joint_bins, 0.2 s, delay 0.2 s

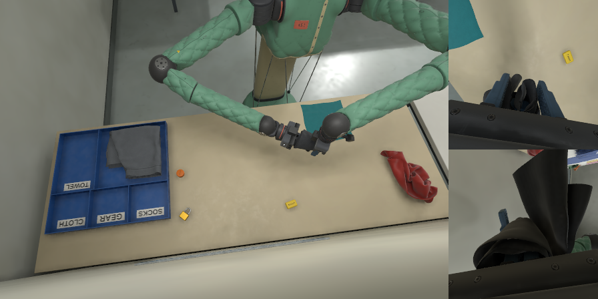R joints 88 62 -105 122 89 12 166, 737 -124 316, 51 86 -2, -86 51 -9, 4. L joints 108 16 -109 96 -74 75 -46, 751 -103 290, 0 0 -100, 86 -52 0, 48. Torso joints 718. Base. Camera 1086 -523 1237, -37 3 -93, 13 99 -2

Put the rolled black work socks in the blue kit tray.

128 128 128 128 128 128 128 10 128 128 128 128 128 128 128 88 128 128 128 128
